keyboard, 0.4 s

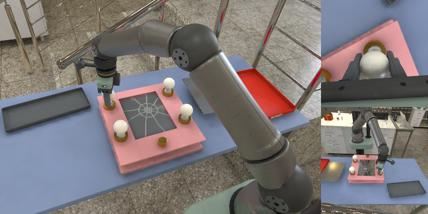R -142 657 681, 0 100 0, 1 0 100, 46. Base. Camera 1626, 6 71 70, 100 -8 0

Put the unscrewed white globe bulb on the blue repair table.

> r2 q42 x4
